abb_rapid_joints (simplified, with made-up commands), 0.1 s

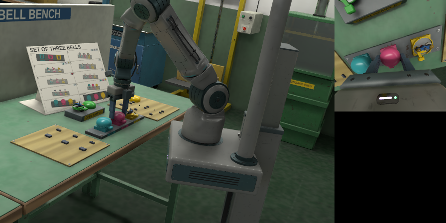R joints -27 40 -64 133 57 43 139, 384 -155 44, 0 0 -100, -61 -79 0, 58. Torso joints 482. Base. Camera 225 1330 595, -2 -95 -32, -99 -3 15
MoveAbsJ [-27.5,39.5,-64.0,133.1,57.2,43.0,138.8], v10, fine, tool0;
g_MoveTo 57.7;
Set_torso [482.3];
Set_base [0.0,0.0,0.0];

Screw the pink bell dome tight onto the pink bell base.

MoveAbsJ [-27.5,39.6,-64.1,133.1,57.3,43.1,139.2], v10, fine, tool0;
g_MoveTo 67.7;
